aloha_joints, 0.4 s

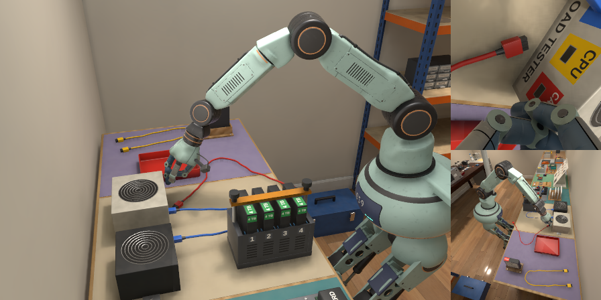R joints 14 38 87 26 20 -38, 641 -131 69, 46 1 -89, 89 4 46, 15, tips 0 29 102, -9 -4 137, -3 8 145. Torso joints 239. Base. Camera 688 898 757, -18 -85 -49, -98 22 -2
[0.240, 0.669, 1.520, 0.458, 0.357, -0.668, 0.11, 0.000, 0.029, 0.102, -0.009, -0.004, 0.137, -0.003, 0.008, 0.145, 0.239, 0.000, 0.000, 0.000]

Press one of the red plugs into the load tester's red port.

[0.266, 0.659, 1.537, 0.581, 0.405, -0.906, 0.01, 0.000, 0.029, 0.102, -0.007, 0.007, 0.141, -0.002, 0.001, 0.142, 0.239, 0.000, 0.000, 0.000]
